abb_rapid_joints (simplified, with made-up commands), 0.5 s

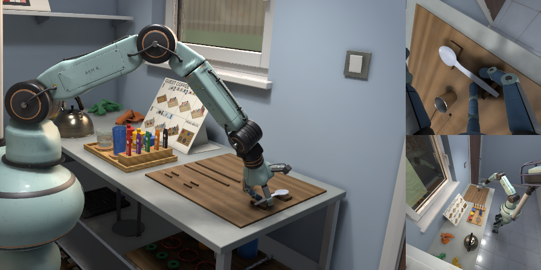R joints 42 54 83 54 27 93, 554 -390 33, 50 1 -87, -87 0 -50, 86, tips 0 -110 128, 19 11 147, -19 11 147. Torso joints 319. Base. Camera -384 -1124 560, 64 72 -28, 76 -65 5
MoveAbsJ [41.6,53.8,82.9,54.4,27.5,92.6], v10, fine, tool0;
g_MoveTo 86.4;
Set_thumb [0.0,-110.2,127.7];
Set_index [18.6,11.0,146.7];
Set_middle [-18.8,11.1,146.9];
Set_torso [319.2];
Set_base [0.0,0.0,0.0];

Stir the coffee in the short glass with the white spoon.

g_MoveTo 81.6;
Set_index [15.2,9.2,146.7];
Set_middle [-16.2,9.8,146.9];
